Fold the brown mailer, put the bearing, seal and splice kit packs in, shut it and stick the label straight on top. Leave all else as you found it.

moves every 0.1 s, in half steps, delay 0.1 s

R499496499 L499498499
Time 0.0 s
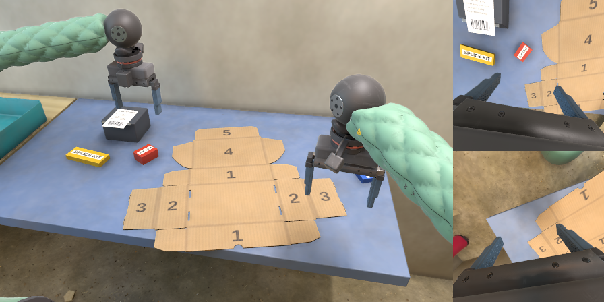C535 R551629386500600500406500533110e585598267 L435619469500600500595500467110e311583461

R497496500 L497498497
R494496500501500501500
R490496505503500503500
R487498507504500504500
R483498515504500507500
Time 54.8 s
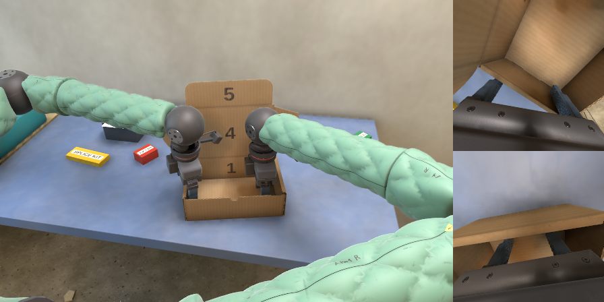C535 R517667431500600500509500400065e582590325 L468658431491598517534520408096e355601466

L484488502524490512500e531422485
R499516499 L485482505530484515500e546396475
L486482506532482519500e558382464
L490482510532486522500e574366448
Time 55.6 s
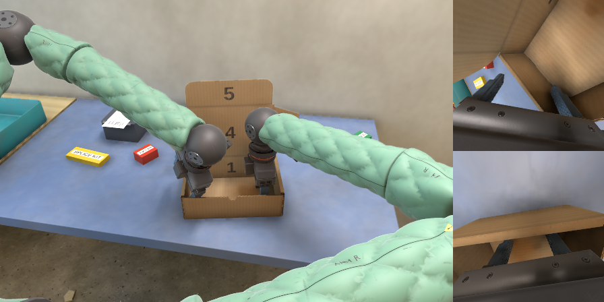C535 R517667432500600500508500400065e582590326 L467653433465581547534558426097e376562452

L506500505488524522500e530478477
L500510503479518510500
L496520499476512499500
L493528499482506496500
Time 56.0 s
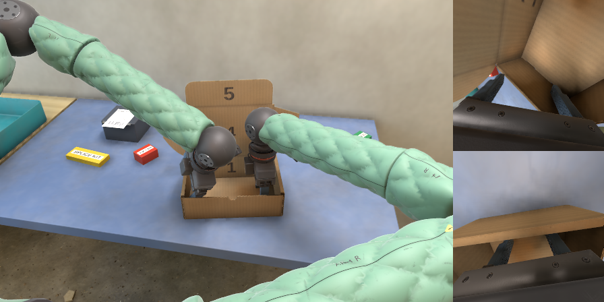C535 R517667432500600500508500400065e582590326 L469654434463581546517554418096e382555446

L493534499486504498500
L493534502
L493534502
hold
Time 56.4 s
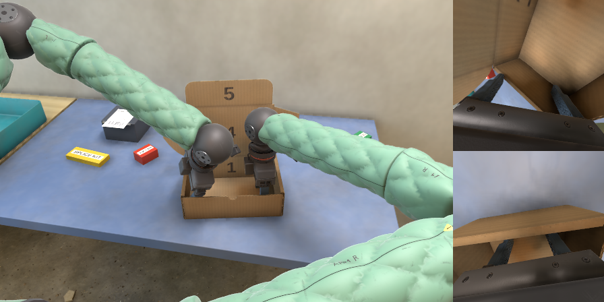C535 R517667432500600500508500400065e582590326 L469654434465583544517552416098e380557448

hold
R500484497 L502498507483510486500
R500450497e498484493 L507462510480518475500e426504526
R499410499e495468490 L509434503481514479500e437490514
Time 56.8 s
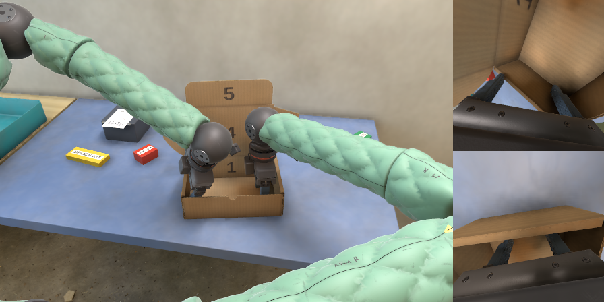C535 R517666432500600500508500400065e582590326 L470654435470585543516549414096e378557448

R496382496e494460492 L505416483490506490500
R505382491e497468489 L487426473494506495500
R522396494501504501508e497476489 L461444480493510493482
R555442500502514504500e505500474 L425480495488514492500
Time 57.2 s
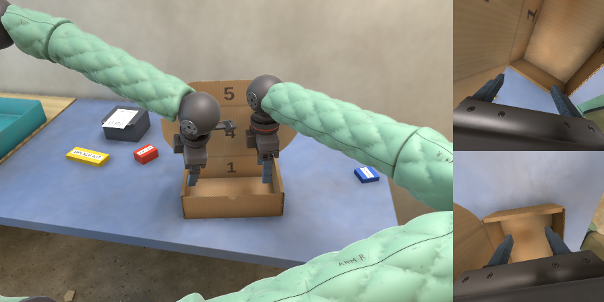C535 R519644431500600500509500400065e581583322 L469639433480590539514542410096e368552449

R586482502500522506500e513520460 L403510507484518491500
R606508498502524507500e516534454 L394522516483520489500
R609512498503524506500e514530456 L394518521486520489500
R606510507503526506500e510524469 L399510534486518489500
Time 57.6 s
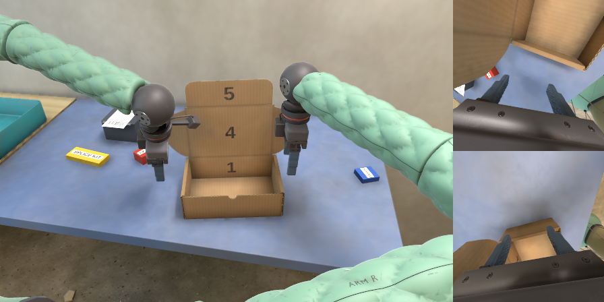C535 R537640431495600502494502400073e583585313 L450641435491595531505531405078e342555454

R602506523503526506500e504518496 L404506549484518491500
R592504548502526507500e499512524 L407502563484520491500
R577502570502526507500e493500551 L413500566487518490500
R573500583503526506500e488494568 L413498569486518489500
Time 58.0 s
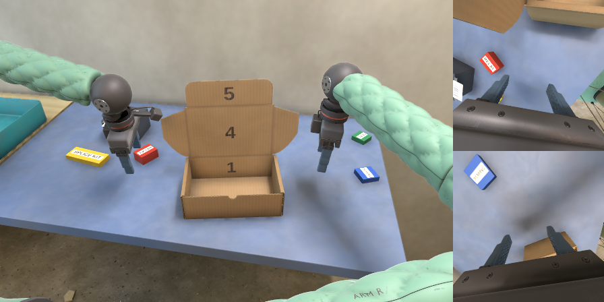C535 R557642438491599504476502403073e585588309 L431642445502598521493522403078e311565455

R570498586504524504500e485496574 L413498566486518489500
R569496584503524506500e482500580 L414498565486518489500
R570494583504524507500e480500585 L414496565487520490500
R569498584504526507500e477504588 L414498567487520490500
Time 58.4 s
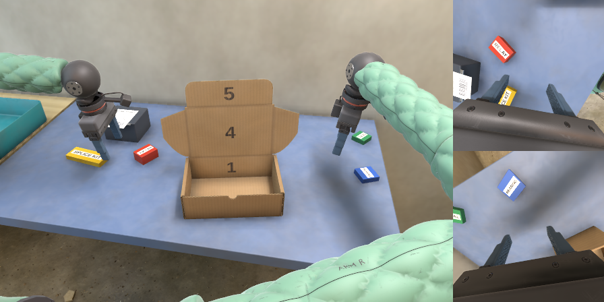C535 R572642455487599508459502409073e582587322 L413642459512599510482512402078e284576450

R567498583504524504500e473504593 L416498566487518490500
R567496586504524504500e467506601 L414498567486518489500
R569496587504526504500e462510607 L413502566486518489500
R566496587503526506500e455520614 L422514559487516490500
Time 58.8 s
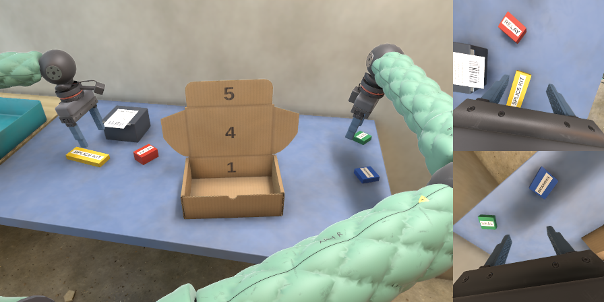C535 R587642473484598513443501418073e578587337 L396642473520598498469504405078e265586442

R566500584503524506500e447524620 L436532547490514493500
R560516576503522506500e442530619 L461552529494510495500
R548532562503518503500 L485558510
R529550536503512500500 L497538497
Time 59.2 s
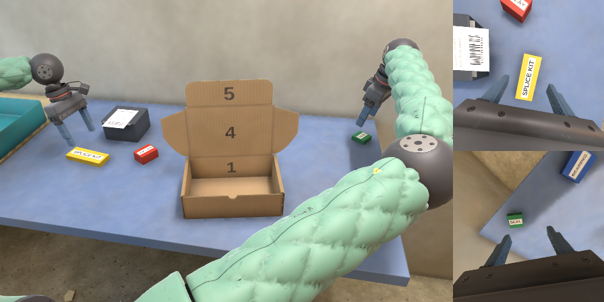C535 R601644489481597517430499428073e569590357 L385650482524597489461500408078e255594438

R510558512
R500538497
R497514497 L500496497
hold
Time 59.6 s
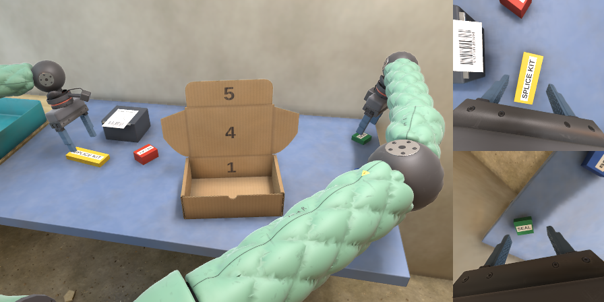C535 R603654493482597519428500431073e567596363 L385653482524597490461500408078e255596437

hold
hold
hold
R498496496 L501496499
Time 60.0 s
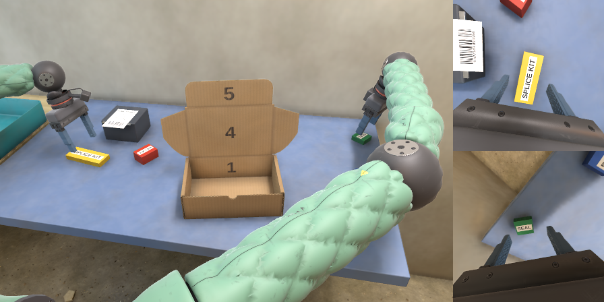C535 R603654493482597519428500431073e567597364 L385654482524597490461500408078e255596438

hold
R498496496 L500498497
R498496496
hold
R499498499 L499502499
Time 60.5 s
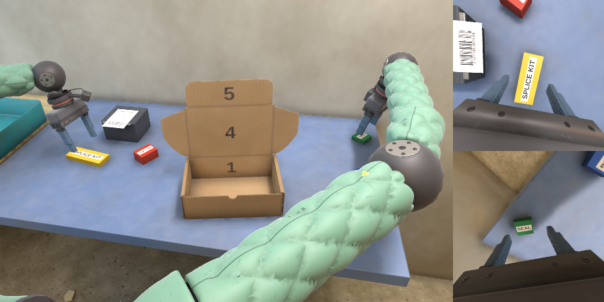C535 R603654493482597519428500431073e567596363 L385654482524597490461500408078e255596438

R499508513500508500500 L497524497500498500500
R499520524501514501500 L496546496
R499534521 L496560496
R499540510500504500500 L497556497500500500468e512516511
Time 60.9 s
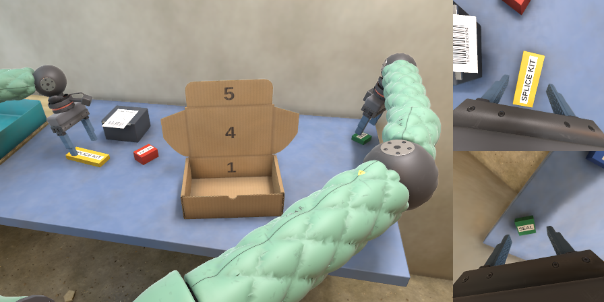C535 R604656495483597520425500434073e565598366 L385658482524597490462500408078e255598438

R497540500 L499532499e510508510
R498534496
R500520494
L500498497
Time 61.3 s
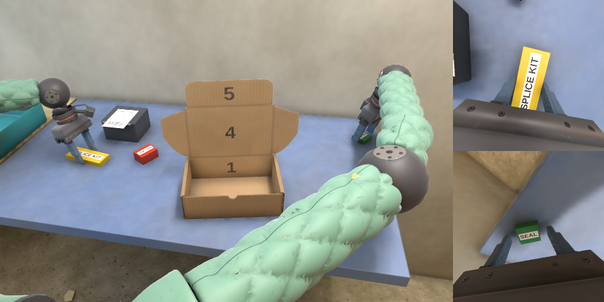C535 R604665497483597520424500436073e565602367 L385666482524597490462500408049e255600438

hold
R499496499500500500468 L499498499
hold
hold
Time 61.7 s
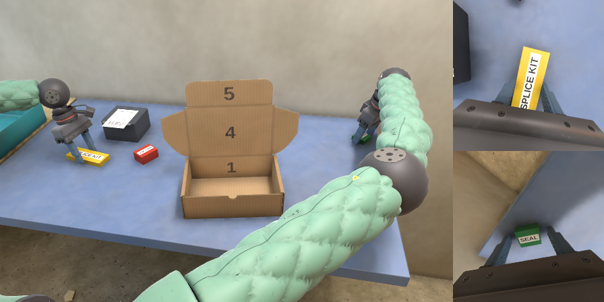C535 R604666497483597520424500436073e565603368 L385666482524597490462500408049e255600438

hold
hold
hold
L499492499
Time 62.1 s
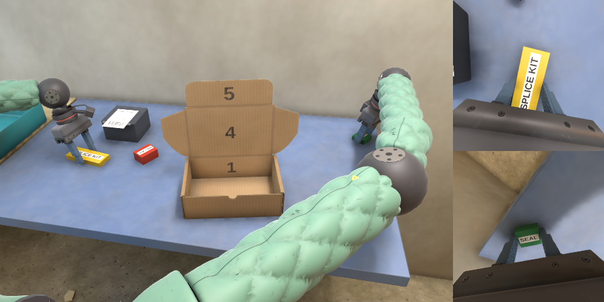C535 R604666497483597520424500436044e565603368 L385666482524597490462500408049e255600438

L499464499
R497492497 L500430497
R497464497e481492526 L501400496e511466503
R498432496e480478527 L507388493500498500500
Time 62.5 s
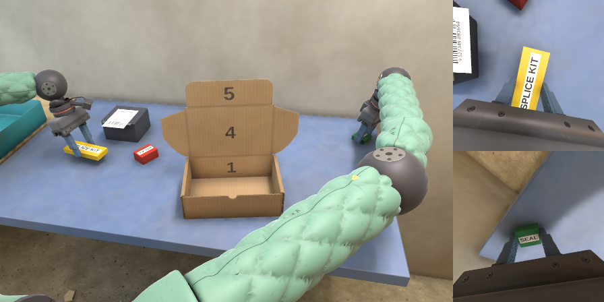C535 R604666497483597520424500436044e565603368 L385657481524597490462500408049e255598438

R498402496e477468528 L529406472500496500500
R494394492e479468522 L555436448500492500500
R477408475500506500500e504464484 L576470431500490500500
R456432450500512500500e529462440 L584488426500490500500
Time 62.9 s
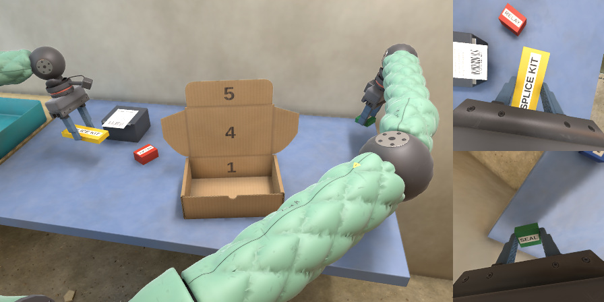C535 R603647496483597520423500436044e564594367 L392641475524597491466500406049e258590439

R441462428500516500500e544472410 L587498420500490500500
R430482417500518500500e545484403 L588496418500490500500
R424496412499518501500e540490406 L588498418500490500500
R421498412499518501500 L586498421500490500500
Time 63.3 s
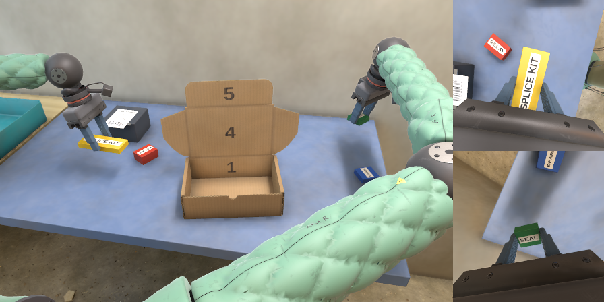C535 R591640481486597522416501445044e574587347 L411640459524597493473500404049e270584445

R423498416499518501500 L583498424499488499500
R421498414500518500500e523502423 L584498423499488499500e594478537
R421498414500518500500e518500429 L586498424500490497500e599474533
R423496413499518501500e517502433 L586496424501490499500e604474530
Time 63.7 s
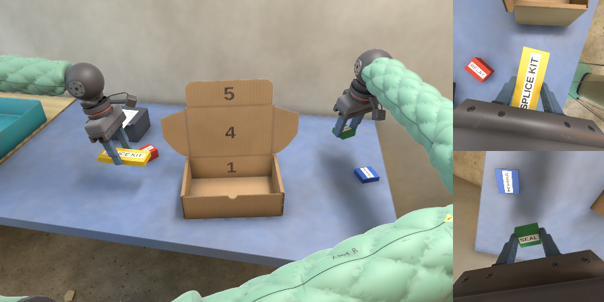C535 R575640464490597524410501457044e581585326 L429641443525597495481500402049e287579453

R423496413500520503500e514508436 L590496431500490500500e615476529
R423496416500518503500e511508442 L598496446500488500500e622476525
R421500417499518501500e510510446 L605496470499488499500e624484521
R419498420497518500500e507510455 L610496488500490497500e622492516
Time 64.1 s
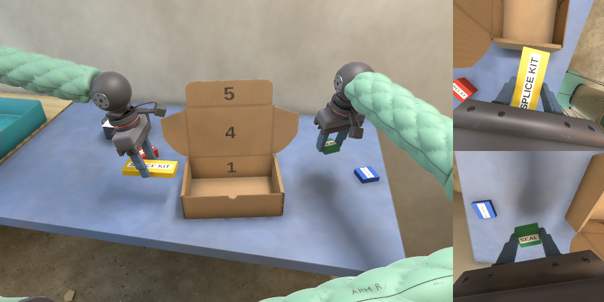C535 R560640447492596525405500469044e584586309 L449641430525597497489500401049e310571458

R406496442499520501500e502502480 L613494500500490497500e623496512
R396496468499520501500e497488511 L613494500501490499500e623498506
R385494493500520500500e491476541 L615494501500488500500e627498502
R384494509500520500500e486470561 L610502503500488500500e622506499
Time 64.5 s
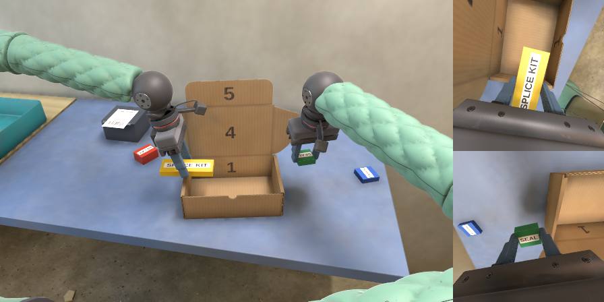C535 R541640437496597526401500484044e585586302 L473640430525597499496500400049e334568460

R387496517500518500500e484466573 L584534502501492499500e596522500
R390506517499518501500e480470577 L558570500501494499500e575542508
R417538518499512501500e485488568 L526592502e546554513
R445572517500506500500e492510561 L506596500e529558513
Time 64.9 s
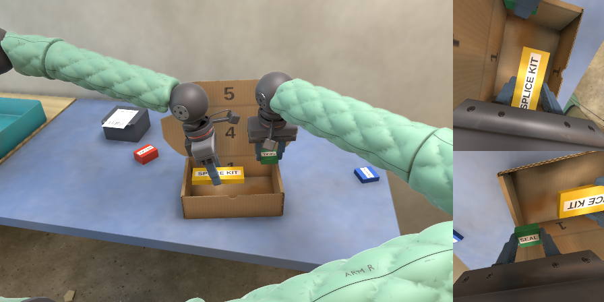C535 R519641440499597526400500497044e582579314 L489650430525597501502500400049e354571460

R472594518e496526551 L497580500e516550512
R486590515e498530542 L497556497500500497509e514540508
R493572507e499530533 L497526497
R496550502501500501509e501522520 L497508497
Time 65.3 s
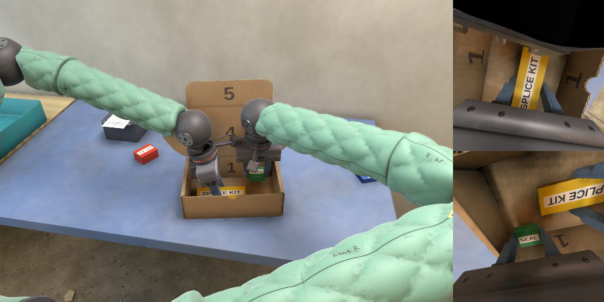C535 R514660444500597526400500498044e580581324 L490665430526597500502500400054e358579462

R496524499e499514516
hold
hold
hold
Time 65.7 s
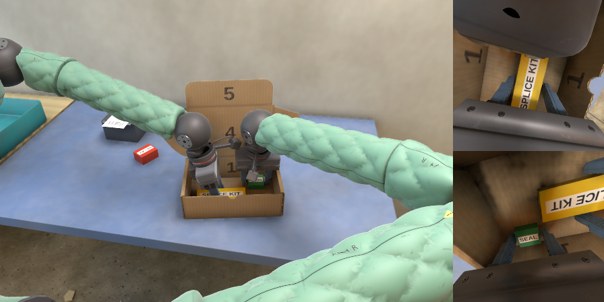C535 R514665444499597526400499498053e581584326 L490666430526597501502500400058e358579462

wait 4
R497496500 L496496499
hold
hold
hold
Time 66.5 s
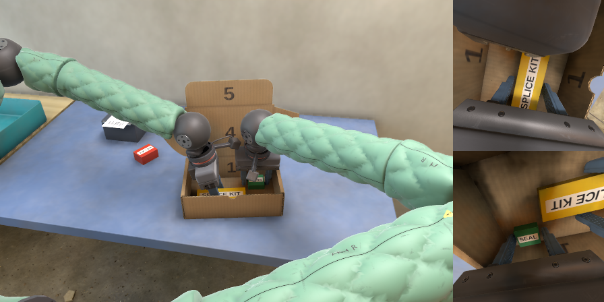C535 R514665444499596526400499498053e580584326 L489666430526597501502500400058e357579462

R498466493 L499462499
R498434487 L499426499
R497406483e497474483 L496396499e491460489
R500398483e495470482 L487390496501500501477e487456488
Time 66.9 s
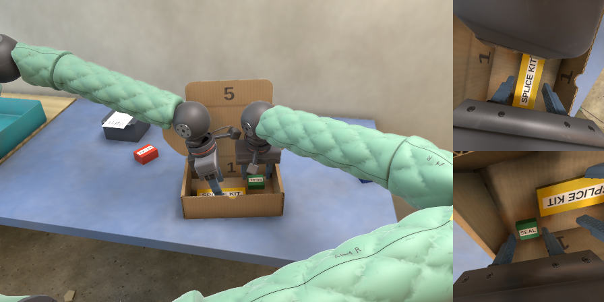C535 R514657443499596526400499498053e581582324 L490656430526597501502500400058e356576461

R518402484 L456404500500500503500e462462491
R541418486499498499525 L422426504499500504500e432474496
R568456492499496499500 L398452506497500506500e412486500
R590490497500494500500 L390460506497500506500e405490498
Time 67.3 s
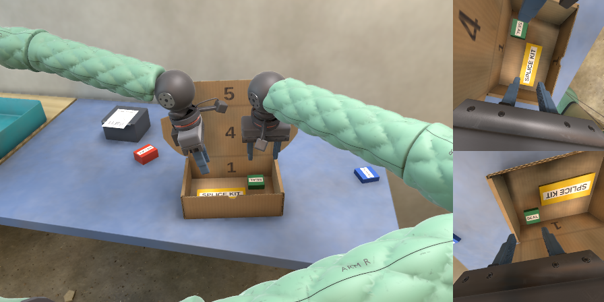C535 R519639440499597526400500497053e581577316 L479639430524597501502500400035e346567459

R606510498500492500500 L384464506499502507500e399492496
R606512498500492500500 L387464503499502507500e399496493
R605508503500494500500 L387466506499500507500e401500489
R603504507501494499500 L392466519499500507500e406502486
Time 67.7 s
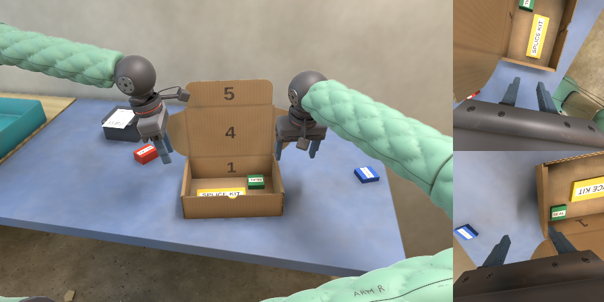C535 R541641440497597526400499492078e584583307 L456631432520598500501499400035e325563457

R602500514500492497500 L419470553499500507500
R602498520500492497500 L451474586499500507500
R604500524500494500500 L479482595499500507500
R605500523500494500500e499504521 L491488579500500506500e506510505
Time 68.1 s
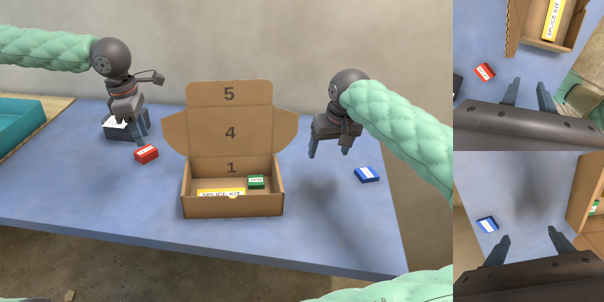C535 R563642443496597526401500487078e585587304 L442626444516599499502499400035e308564455

R607496521501494499500e498500526 L496492548
R600496520501494499500e497500533
R587512519501494499500e497506535
R568532515501494499500
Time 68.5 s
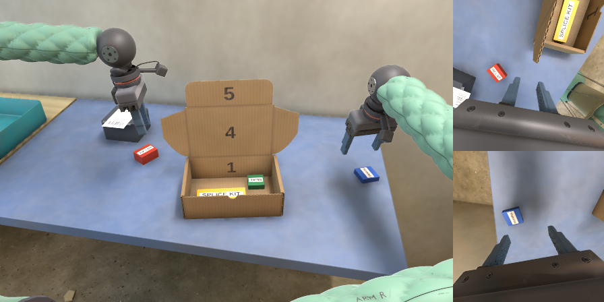C535 R585643448494597525402499482078e585588306 L441625453514599499502499400035e307565455

R541550509
R514556502
R500534500
R496510499
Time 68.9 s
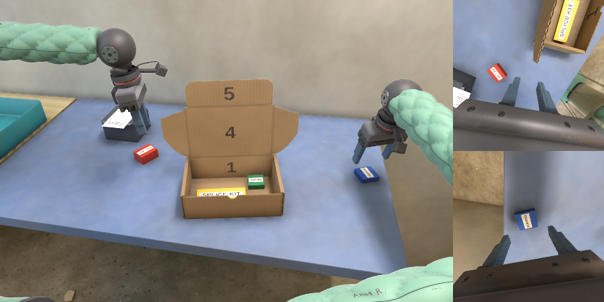C535 R592653450494596526402499480078e585591309 L441625453514599499502499400035e307565454

hold
hold
hold
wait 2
L499498499
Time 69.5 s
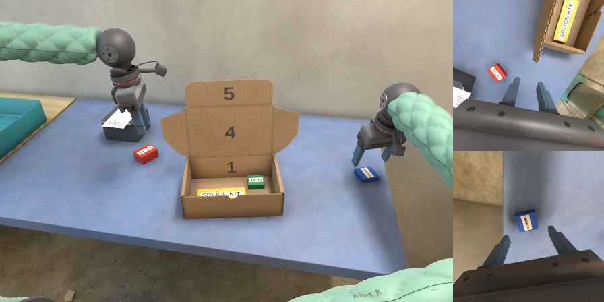C535 R592654450494596526402500480078e585592309 L441625453514599499502499400035e307565455

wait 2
R500522500499500499500
R500546500
R500560500e499514524
R500552497
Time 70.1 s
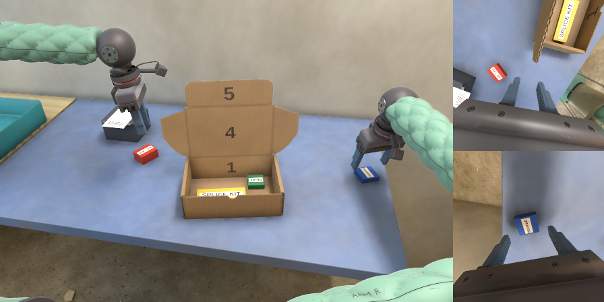C535 R592659450495597525402500480078e585594310 L441625453514599499502499400035e307565455

R499528499
hold
hold
R497494497500500500468
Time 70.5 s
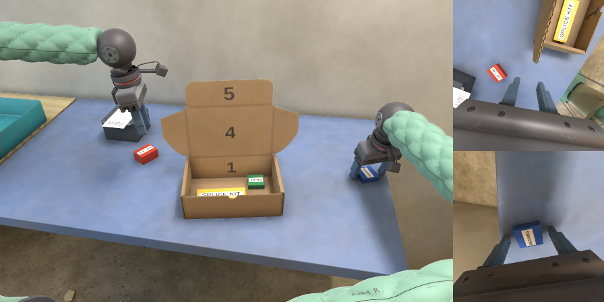C535 R593666450495597525402500480078e586595310 L442625453514599499502499400035e307565455

hold
hold
hold
hold
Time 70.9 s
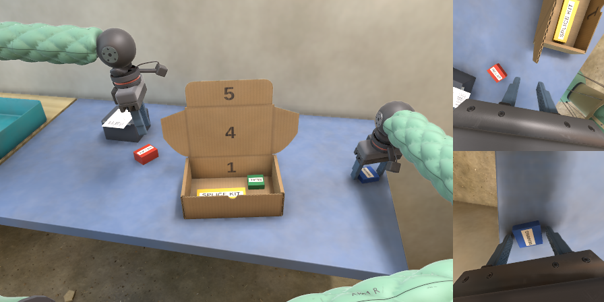C535 R592666450495597525402500480057e586595310 L441625453514599499502499400035e307565455

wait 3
R499492499
R499464499
R497432500
R496402499e493470513
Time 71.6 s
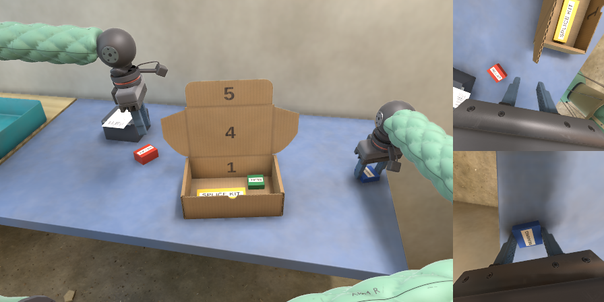C535 R593664450495597525402500480050e586595310 L442625453514599499502499400035e307565455

R491392495
R467404485500502500500
R441428472500504500500
R415460461500504500500
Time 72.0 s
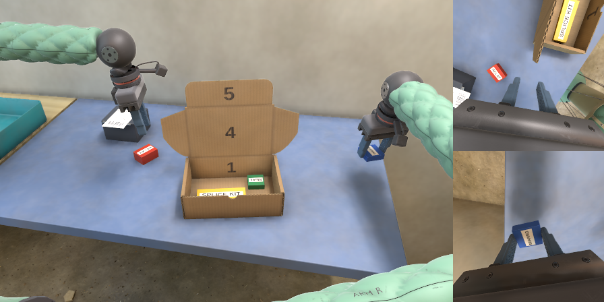C535 R590645449495597525402500481050e585589308 L441625453514599499502499400035e307565455

R403482455500504500500e502498474
R395496451500506500500e502500474
R395498451500506500500e501498479 L497498500
R394498452499506501500
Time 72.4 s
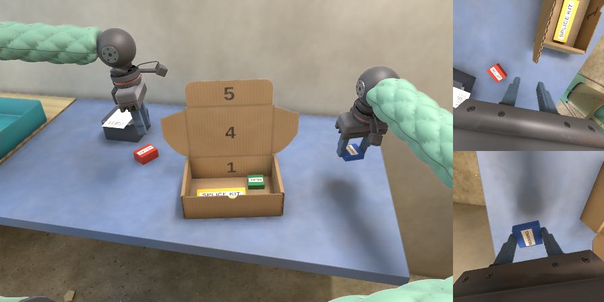C535 R572640440496597526401501484050e586589299 L441625453514599499502499400035e307565455

R394496458499504501500
R390496473499504501500
R388496490500506500500e495482534
R387496506500506500500e492470553
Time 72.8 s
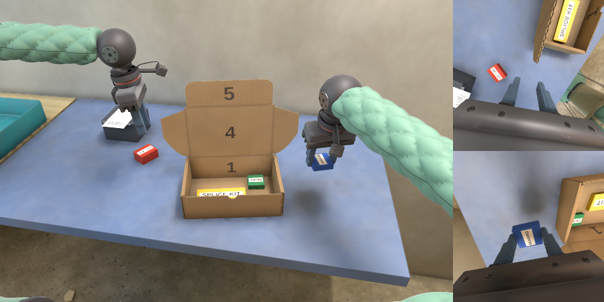C535 R550640432497597526401500488050e586589296 L441625453514599499502499400035e307565455

R384494515500506500500e489466564
R390494517e486466570
R387494517500504500500e482464577
R387494517501506501500e478464581
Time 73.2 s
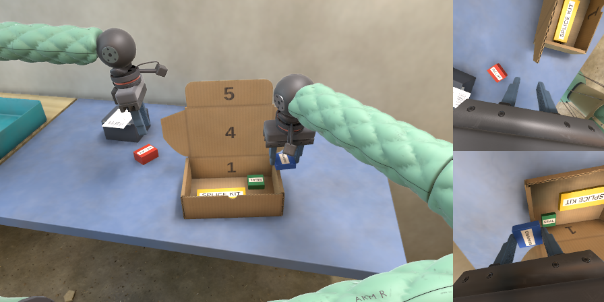C535 R528640434499597526400501492050e584582306 L441625453514599499502499400035e307565455

R387494517501506501500e475466584
R390496517499506501500e471466589
R393506517499506501500e469470591
R421540519500504500500e475494581
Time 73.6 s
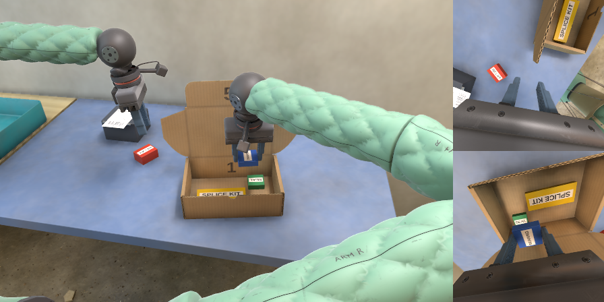C535 R505640438499597526400500497050e579574322 L441625453514599499502499400035e307565455

R454574520e485516566
R482592516e493532551
R495590514e498538542
R497574509e499532533
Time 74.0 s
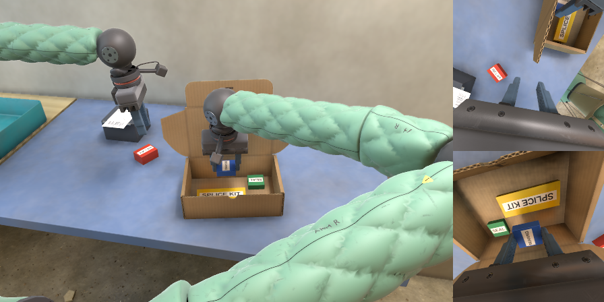C535 R494653442500597525400500498050e575575335 L441625453514599499502499400035e308565455

R497552503500500500510e498524526
R499524499500500500508
hold
hold
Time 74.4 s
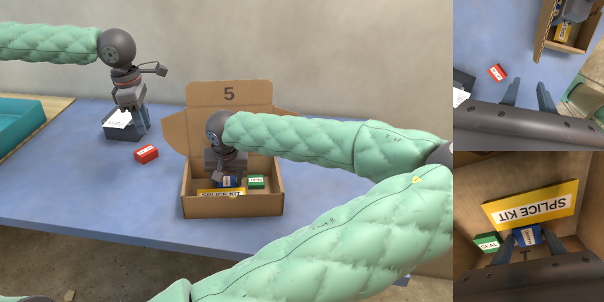C535 R494665444500597525400500498058e575579339 L441625453514599499502499400035e307565455

hold
hold
R497466492 L518498498
R497432486 L537498499
